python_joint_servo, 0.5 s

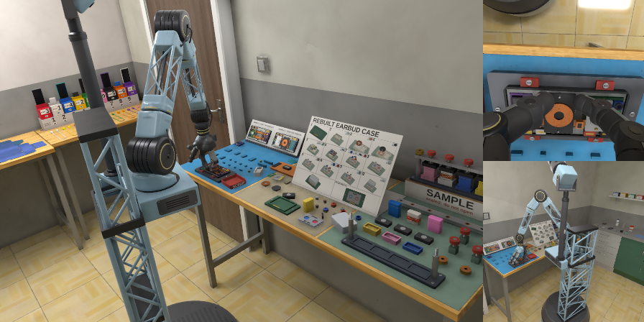R joints -44 33 9 126 -13 22 -40, 384 401 49, 0 0 -100, -23 97 0, 21, tips 0 -23 176, 30 125 157, 0 21 178, -30 122 160. Torso joints 555. Camera -138 -1312 851, 34 85 -41, 90 -42 -12
arm.servo_j([-0.761, 0.580, 0.152, 2.193, -0.224, 0.386, -0.706])
arm.gripper.move(0.021)
arm.move_thumb(0.000, -0.023, 0.176)
arm.move_index(0.030, 0.125, 0.157)
arm.move_middle(0.000, 0.021, 0.178)
arm.move_ring(-0.030, 0.122, 0.160)
torso.move(0.555)

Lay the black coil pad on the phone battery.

arm.servo_j([-0.676, 0.535, 0.204, 2.170, -0.239, 0.460, -0.819])
arm.gripper.move(0.024)
arm.move_thumb(0.000, -0.023, 0.175)
arm.move_middle(0.000, 0.022, 0.178)
arm.move_ring(-0.030, 0.126, 0.156)
